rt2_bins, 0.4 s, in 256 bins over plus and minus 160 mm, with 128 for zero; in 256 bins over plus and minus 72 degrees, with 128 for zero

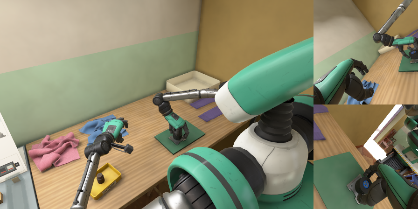R 485 -79 850, -1 0 -100, -89 -46 1, 57, tips 15 11 124, 23 82 125, 6 82 125, -10 40 66, -21 39 59. L 533 201 963, 43 -38 -82, -60 55 -58, 46, tips 15 -16 124, 24 -77 125, 6 -77 125, -10 -40 66, -22 -39 59. Base. Camera -84 403 1530, 71 -44 -55, -54 -84 -2

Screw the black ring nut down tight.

0 128 128 128 128 128 128 131 128 136 127 128 123 128 128 123 127 128 128 128 128 128 128 128 128 128 128 128 128 131 128 128 128 128 128 128 128 128 128 128 128 128 128 128 128 128 128 128
